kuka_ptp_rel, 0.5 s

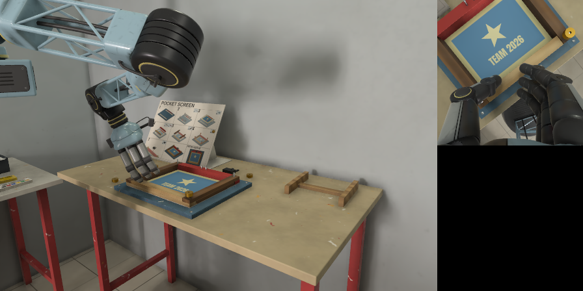R joints 50 98 56 145 36 -90 33, 463 60 95, 39 -12 -91, -34 -94 -2, 34, tips 0 -30 176, 30 27 178, 0 27 178, -30 27 178. Torso joints 780. Camera 168 -948 433, 48 84 -25, 86 -50 -2

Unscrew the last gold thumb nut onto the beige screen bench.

PTP_REL {A1 9.63, A2 7.22, A3 3.63, A4 -1.31, A5 -1.45, A6 -4.59, A7 28.78}
SET_torso({t1 1.4})
